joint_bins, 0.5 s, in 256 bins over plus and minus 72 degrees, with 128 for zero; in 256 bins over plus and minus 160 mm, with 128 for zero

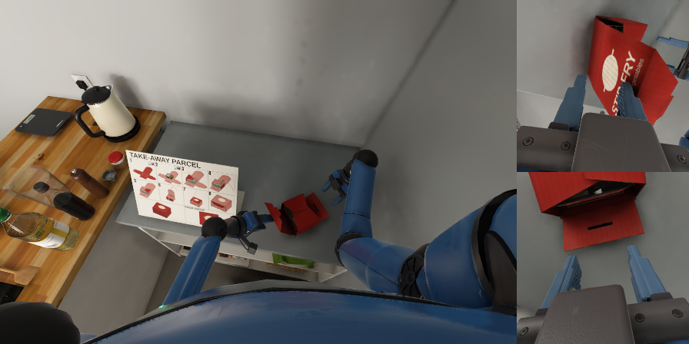R joints 28 14 79 15 -107 -130, 451 -349 935, -10 33 -94, 97 25 -2, 59. L joints -29 -14 106 38 -59 35, 365 -74 976, 23 -73 -65, 19 -62 76, 41. Torso joints 841. Base. Camera 99 -10 1753, 53 -7 -85, -14 -99 0

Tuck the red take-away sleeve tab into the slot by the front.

135 144 87 138 136 112 125 124 131 124 127 131 131 168 128 128 128 128
